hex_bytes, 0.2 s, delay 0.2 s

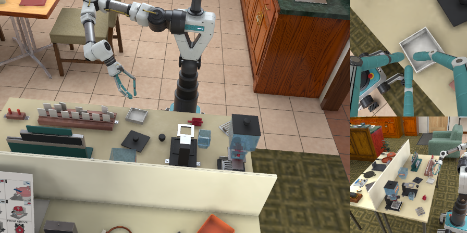R -157 1241 1357, 53 79 -31, -85 46 -28, 18, tips 0 -15 200, 13 8 199, -13 8 200. Camera 1357, 4 71 70, 100 -6 0

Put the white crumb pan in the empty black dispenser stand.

7EE80F81D800800800E41800800800800800800800800800
